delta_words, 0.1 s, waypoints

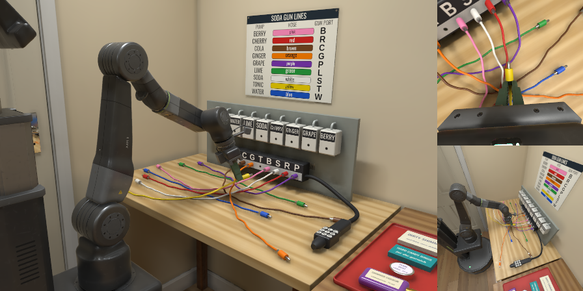R 72 412 1205, 35 93 11, 32 -1 -95, 8. Base. Camera 501, 0 24 97, 100 -1 0

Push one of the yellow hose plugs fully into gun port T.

R right 15 up 11 away 63 ccw 13 close 8 B501500500
